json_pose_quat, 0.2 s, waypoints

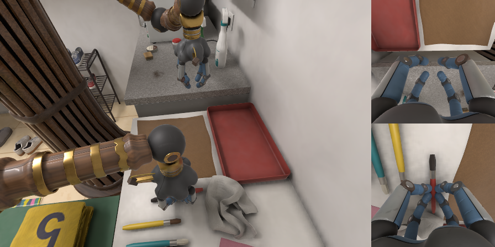R 709 -262 843, 0 0 -100, 27 96 0, 15, tips 0 -17 176, 18 2 176, 2 17 176, -17 -2 176. L 637 138 1010, 0 0 -100, -36 -93 0, 39, tips 0 30 179, 29 0 179, 0 -29 178, -30 0 179. Base. Camera 834 -444 1419, -26 62 -74, 94 33 -5
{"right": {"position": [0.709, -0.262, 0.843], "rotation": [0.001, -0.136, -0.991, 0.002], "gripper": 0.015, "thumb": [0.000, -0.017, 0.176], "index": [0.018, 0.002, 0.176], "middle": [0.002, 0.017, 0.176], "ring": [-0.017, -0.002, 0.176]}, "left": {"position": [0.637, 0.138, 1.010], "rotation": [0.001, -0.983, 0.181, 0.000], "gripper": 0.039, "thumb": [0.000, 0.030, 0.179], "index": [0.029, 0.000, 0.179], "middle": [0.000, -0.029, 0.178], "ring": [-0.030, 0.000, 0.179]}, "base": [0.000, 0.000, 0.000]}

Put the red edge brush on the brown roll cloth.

{"right": {"position": [0.708, -0.259, 0.855], "rotation": [-0.002, -0.131, -0.991, 0.000], "gripper": 0.000, "thumb": [0.000, -0.013, 0.173], "index": [0.011, -0.007, 0.172], "middle": [-0.005, 0.011, 0.173], "ring": [-0.011, 0.005, 0.172]}, "left": {"rotation": [0.001, -0.983, 0.182, 0.000], "thumb": [0.000, 0.029, 0.178], "index": [0.030, 0.000, 0.178], "middle": [0.000, -0.030, 0.179], "ring": [-0.030, 0.000, 0.178]}}
